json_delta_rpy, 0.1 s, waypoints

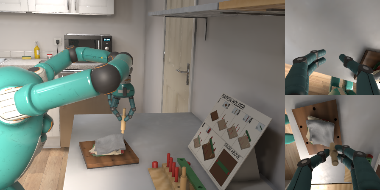R 470 -71 176, 0 0 -100, 100 -2 0, 8, tips 0 -13 144, 12 14 146, -12 10 146. L 471 290 144, -1 0 -100, 26 -97 -1, 34, tips 0 26 146, 12 -25 147, -12 -25 146. Base. Camera 295 -1336 559, 19 96 -22, 98 -19 3

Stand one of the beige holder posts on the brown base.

{"right": {"position": {"x": -30.0, "y": 61.7, "z": -0.4}, "rotation": {"roll": -0.2, "pitch": 0.1, "yaw": 0.0}, "grip": 0.00, "thumb": {"thumb_x": 0.0, "thumb_y": 19.3, "thumb_z": -9.8}, "index": {"index_x": 0.0, "index_y": -20.0, "index_z": -9.0}, "middle": {"middle_x": 0.0, "middle_y": -10.7, "middle_z": -5.3}}, "left": {"position": {"x": 0.1, "y": 0.2, "z": -0.2}, "rotation": {"roll": 0.2, "pitch": -0.4, "yaw": -0.3}, "grip": 0.28, "thumb": {"thumb_x": 0.0, "thumb_y": 0.3, "thumb_z": -0.3}, "index": {"index_x": 0.0, "index_y": 0.2, "index_z": 0.1}, "middle": {"middle_x": 0.0, "middle_y": -0.2, "middle_z": 0.0}}, "base": {"forward": 0.0, "left": -0.4, "turn_left": 0.0}}
